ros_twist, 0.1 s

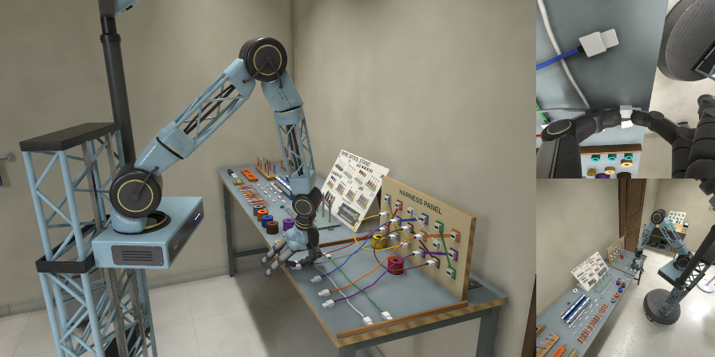R 492 258 11, -13 22 -97, -94 -35 5, 13, tips 0 -19 156, 30 117 163, 0 18 159, -30 119 162. Base. Camera 555 -997 719, -12 95 -29, 99 11 -4

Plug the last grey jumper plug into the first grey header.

twist: {linear: {x: 0.032, y: -0.095, z: 0.001}, angular: {x: 0.00, y: -0.01, z: 0.30}}
gripper: {position: 0.000}
thumb: {thumb_x: 0.000, thumb_y: 0.000, thumb_z: 0.000}
index: {index_x: 0.000, index_y: -0.032, index_z: 0.019}
middle: {middle_x: 0.000, middle_y: -0.012, middle_z: 0.000}
ring: {ring_x: 0.000, ring_y: -0.024, ring_z: 0.019}
cmd_vel: {linear: {x: 0.000, y: 0.000}, angular: {z: 0.00}}
